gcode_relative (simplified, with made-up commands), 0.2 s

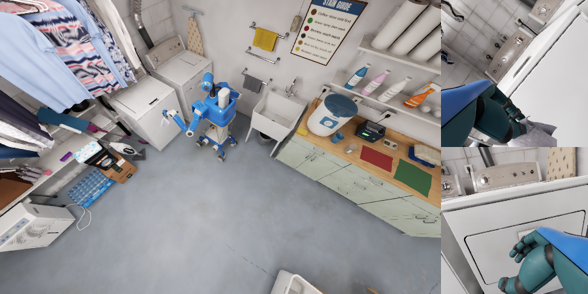R 421 -325 787, 36 68 -64, 89 -46 0, 40, tips 15 19 124, 21 74 125, 4 74 125. L 460 455 900, 37 14 -92, -93 0 -38, 0, tips 14 -31 125, 22 -45 124, 3 -46 126. Base. Camera -824 1047 2350, 28 -39 -88, -80 -59 1

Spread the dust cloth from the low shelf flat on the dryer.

M100 (base) 4.4 -17.3 0.4
